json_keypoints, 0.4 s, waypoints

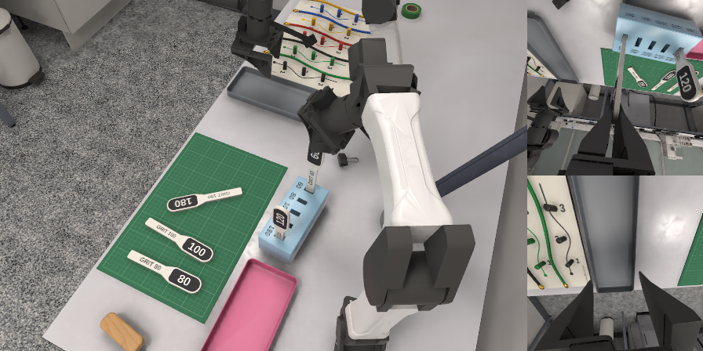R 398 -295 120, 7 0 -100, 0 100 0, 75. L 222 10 217, 61 -16 -78, 25 97 0, 7. Camera 180 486 836, 16 -52 -84, -96 -29 0
{"right": {"points": [390.0, -295.9, 239.7, 397.7, -342.9, 119.7, 398.2, -247.9, 120.2]}, "left": {"points": [148.9, 29.1, 309.8, 225.7, 23.5, 216.8, 218.9, -2.7, 216.7]}}

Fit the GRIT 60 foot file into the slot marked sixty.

{"left": {"points": [148.5, 30.8, 299.2, 225.6, 20.6, 207.3, 220.5, 1.3, 207.4]}}
